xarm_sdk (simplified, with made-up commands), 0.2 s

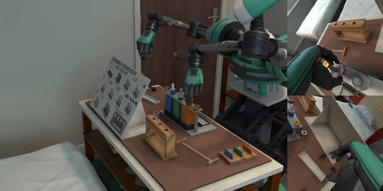R 420 -390 1055, 0 0 -100, 86 50 0, 37, tips 15 21 124, 24 73 125, 6 73 125, -10 40 67, -21 39 60. L 429 24 977, 0 0 -100, -64 -77 0, 31, tips 15 -23 124, 24 -69 125, 6 -70 125, -10 -40 66, -21 -39 60. Base. Camera 1271 1227 1627, -42 -82 -40, -89 46 -1
right.set_servo_cartesian([420.3, -390.1, 1055.3, 179.8, -0.1, 120.2])
right.set_gripper_position(326)
right.move_thumb(15.0, 21.0, 124.5)
right.move_index(23.6, 72.7, 125.4)
right.move_middle(6.5, 72.9, 125.2)
right.move_ring(-9.9, 40.0, 66.6)
right.move_little(-21.0, 39.0, 59.8)
left.set_servo_cartesian([428.8, 24.1, 976.6, -180.0, -0.1, -39.6])
left.set_gripper_position(277)
left.move_thumb(15.0, -23.0, 124.2)
left.move_index(23.9, -69.1, 125.1)
left.move_middle(6.0, -69.5, 125.0)
left.move_ring(-9.5, -40.2, 65.7)
left.move_little(-21.3, -39.3, 59.5)
base.move(0.0, 0.0, 0.0)

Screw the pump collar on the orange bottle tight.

right.set_servo_cartesian([420.1, -389.6, 1055.6, 179.8, 0.0, 120.2])
right.set_gripper_position(325)
right.move_thumb(15.1, 20.9, 124.5)
right.move_index(23.8, 72.8, 124.6)
right.move_middle(6.5, 72.1, 125.4)
right.move_ring(-10.8, 40.1, 66.2)
right.move_little(-21.6, 38.6, 59.7)
left.set_servo_cartesian([428.7, 24.5, 976.5, -180.0, -0.1, -43.3])
left.set_gripper_position(221)
left.move_thumb(15.1, -25.6, 124.2)
left.move_index(23.9, -65.7, 125.3)
left.move_middle(6.0, -65.1, 125.1)
left.move_ring(-9.5, -40.2, 65.8)
left.move_little(-21.1, -39.4, 59.5)
base.move(-0.1, -0.1, 0.0)
